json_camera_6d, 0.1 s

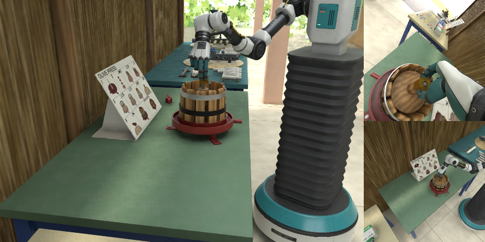R 88 -181 1362, 0 93 36, -17 36 -92, 30, tips 16 23 124, 24 68 125, 7 69 125, -11 42 56, -22 41 51. Base. Camera 560, 0 -93 -36
{"arm": {"position": [0.088, -0.181, 1.362], "rotation": [0.986, 0.065, -0.154, -0.168, 0.356, -0.919], "gripper": 0.030, "thumb": [0.016, 0.023, 0.124], "index": [0.024, 0.068, 0.125], "middle": [0.007, 0.069, 0.125], "ring": [-0.011, 0.042, 0.056], "little": [-0.022, 0.041, 0.051]}, "base": [0.000, 0.000, 0.000]}

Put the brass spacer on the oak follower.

{"arm": {"position": [0.088, -0.164, 1.369], "rotation": [0.986, 0.066, -0.154, -0.167, 0.355, -0.920], "gripper": 0.015, "thumb": [0.018, 0.049, 0.116], "index": [0.022, 0.054, 0.122], "middle": [0.006, 0.056, 0.120], "ring": [-0.011, 0.043, 0.056], "little": [-0.022, 0.042, 0.051]}, "base": [0.000, 0.000, 0.000]}
